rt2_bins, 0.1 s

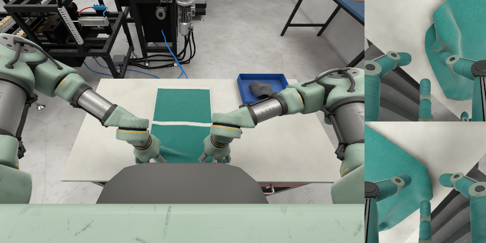R 311 -118 910, 0 0 -100, -100 0 0, 46, tips 0 -31 147, 27 16 147, -27 16 147. L 306 108 912, 2 -9 -100, 100 -9 3, 45, tips 0 31 147, 27 -16 147, -26 -15 147. Base. Head 0 57. Camera 96 -1 1506, 54 0 -84, 0 -100 0

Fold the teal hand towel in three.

0 133 131 125 128 128 128 172 128 128 128 128 128 128 128 128 128 130 128 126 116 124 116 173 128 128 128 128 128 128 128 128 128 128 128 128 128 128
